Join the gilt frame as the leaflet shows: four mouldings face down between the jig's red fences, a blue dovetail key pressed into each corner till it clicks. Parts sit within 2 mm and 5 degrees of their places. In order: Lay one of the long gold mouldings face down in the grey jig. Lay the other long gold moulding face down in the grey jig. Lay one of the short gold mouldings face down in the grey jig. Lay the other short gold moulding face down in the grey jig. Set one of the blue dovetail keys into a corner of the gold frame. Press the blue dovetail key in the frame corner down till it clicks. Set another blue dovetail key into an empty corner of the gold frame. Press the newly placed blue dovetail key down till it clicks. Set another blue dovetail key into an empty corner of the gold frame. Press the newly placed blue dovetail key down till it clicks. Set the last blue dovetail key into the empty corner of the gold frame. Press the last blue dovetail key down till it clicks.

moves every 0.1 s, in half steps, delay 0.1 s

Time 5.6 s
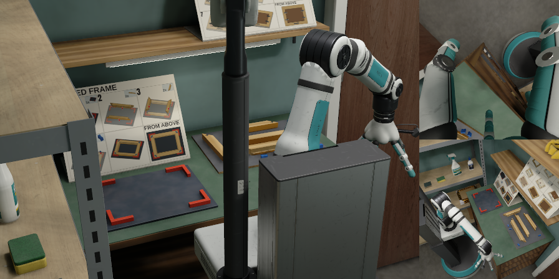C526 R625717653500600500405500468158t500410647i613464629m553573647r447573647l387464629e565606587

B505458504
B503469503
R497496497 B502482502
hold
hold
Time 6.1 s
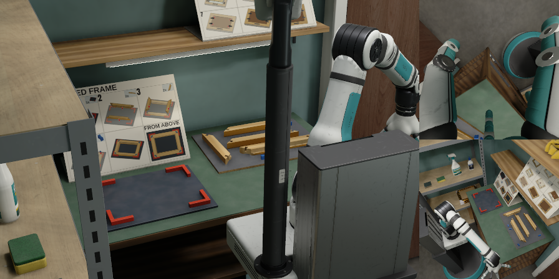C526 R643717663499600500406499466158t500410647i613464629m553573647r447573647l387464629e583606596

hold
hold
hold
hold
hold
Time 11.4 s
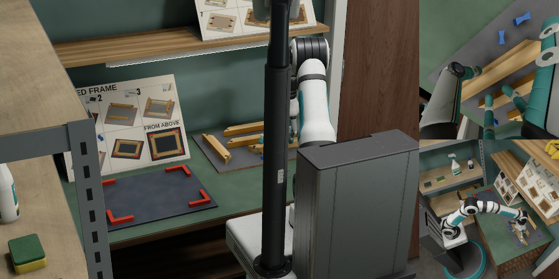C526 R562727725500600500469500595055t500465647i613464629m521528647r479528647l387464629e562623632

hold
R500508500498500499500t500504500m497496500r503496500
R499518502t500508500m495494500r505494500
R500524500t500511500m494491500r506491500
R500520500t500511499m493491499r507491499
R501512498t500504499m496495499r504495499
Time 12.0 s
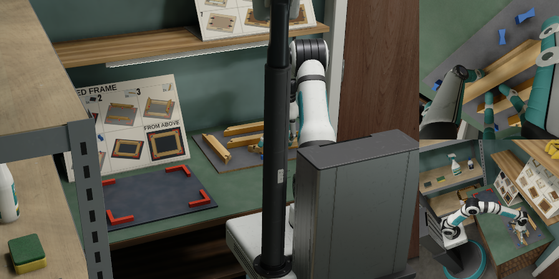C526 R562731726500600499469501595038t500474647i613464629m516522647r484522647l387464629e562625634

R501506498t500504498i499500501m498497498r502497498l501500501
R501504498t500509495i498501502m497494496r503494496l502501502
Rt500515492i495501504m494490494r506490494l505501504
Rt500514493i494502505l506502505
Rt500514493i494502505m495490495r505490495l506502505
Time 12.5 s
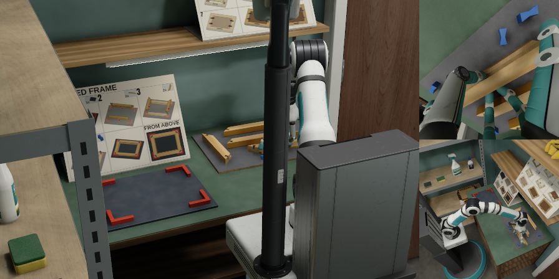C526 R562732726500600499469501595030t500477646i610464631m513519646r487519646l390464631e562625634

R501498498i494502505l506502505
R501490498i494502504m496490495l506502504
R499478498i494502504l506502504
R493460496i494502504r504489495l506502504
R482450491i494502504l506502504
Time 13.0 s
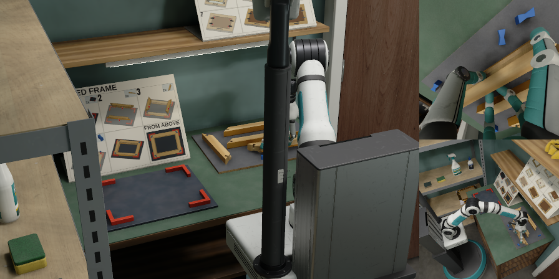C526 R562730726500600499469501595030t500477646i601467638m513519645r487519645l399467638e562625634

R458458480
R432474469t500514493i495502503m497490495l505502503
R411486460i495502503l505502503
R404492458
R400496455499498502500i495501503m497490496r503489496l505501503
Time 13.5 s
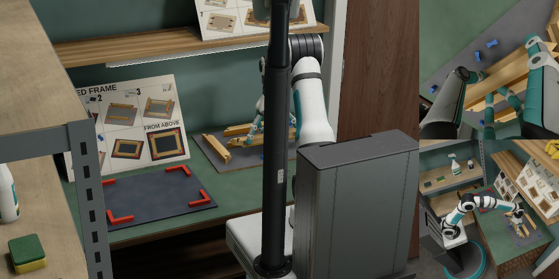C526 R545722719501600500469500595030t500477646i594470643m513518645r487519645l406470643e556619627

R400498455
R402498457
R402498457
R402496457500498500500
R402496455
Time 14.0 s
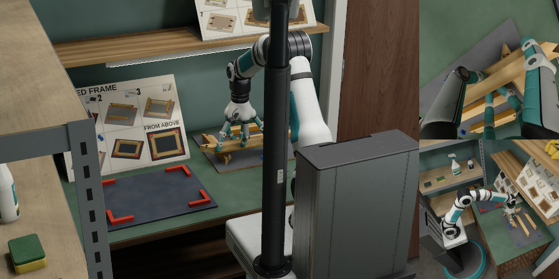C526 R518722707500600500468500595030t500477646i590471645m513519646r487518646l410471645e547615620

R402496455m498489495r503489494
R402498455
R404498458
R404498458499498502500
R402496457r502489496
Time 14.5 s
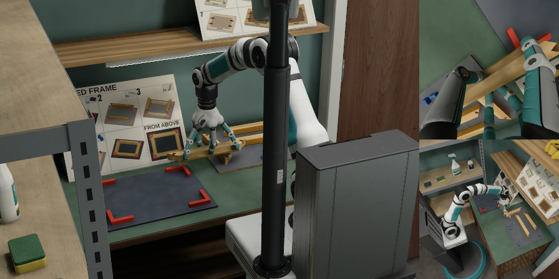C526 R491722696501600500467500595029t500477646i589471645m513518645r487518645l411471645e537615616

R402496455
R404496456
R404498456499498502500
R402496457
R404496458
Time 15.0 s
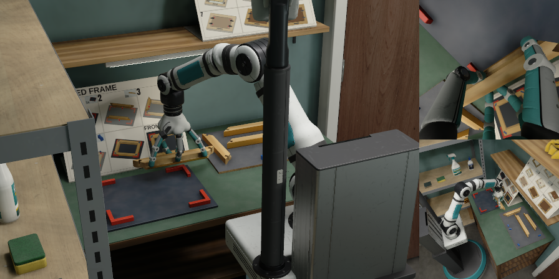C526 R463722684501600500466500594030t500477646i589471645m513518645r487518646l411471645e526618613

R409496459t500515492m499489496r501488495
R419498462
R434506470
R450514476
R475520487499498502500
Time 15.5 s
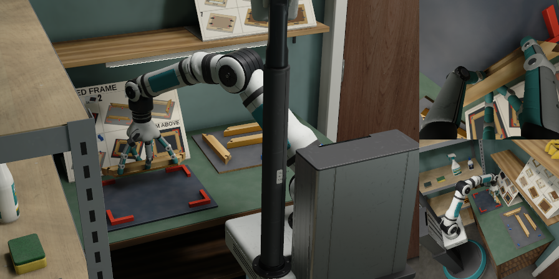C526 R441723674501600500466501594030t500477646i589471645m513518646r487518646l411471645e515624612

R491518495
R501510498
hold
hold
hold
hold
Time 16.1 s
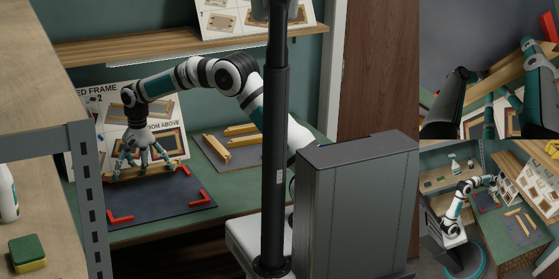C526 R439726673500600499465501594030t500477646i589471645m513518646r487518646l411471645e512627613

hold
R504496501
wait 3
R505502497501500496500
R508506494500500494500
R505510495500500494500m500489496r500488495
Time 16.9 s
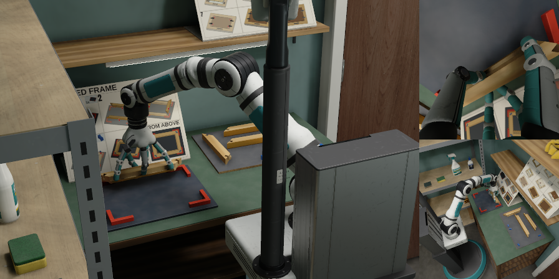C526 R439727673502600500465501594030t500477646i589471645m513518646r487518646l411471645e512627613

R503510497501500496500
R501508498
R501504498
R502506499
R502508499499500502500
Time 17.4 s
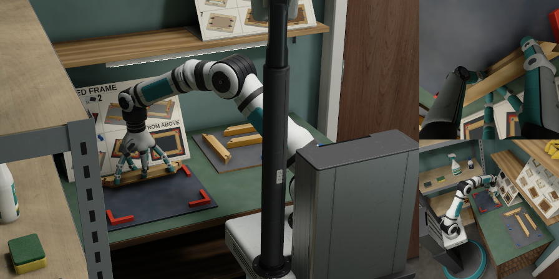C526 R439730673504600500465502594030t500476646i589471645m513518646r487518646l411471645e511629613

R502508501499500504500
R503508503499500504500
R503506503499500504500
hold
hold
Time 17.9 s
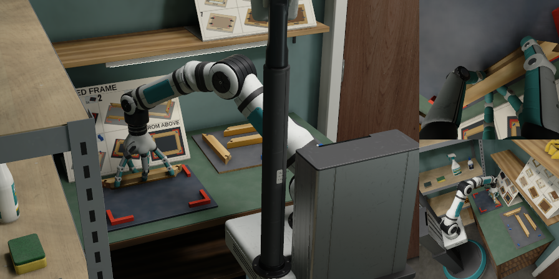C526 R439732673501600499465502594030t500476646i589471645m513518646r487518646l411471645e511629614

R502500499t500512494m499493497r502492496
Rt500504498m500497499r500497499
Rt500499500m501500500r499500500
Rm501500500r499500500
R502500499t500499500m501501500r499501500
Rm501501500r499501500
Rt500497500m502502500r498502500
Rt500493500i508498496m505506500r495506500l492498496
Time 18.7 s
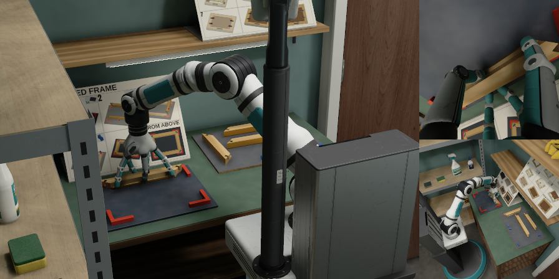C526 R439733673501600499465502594034t500474646i589471645m514520646r486520646l411471645e511629614

R502488499t500488500i513496492m506508500r494508500l487496492
R504476501t500492500i516495490l487496492
R513462506t500497500i513496491l487496491
R527458514i511497492m501502501l489497492
R547468527i507498494l491497493
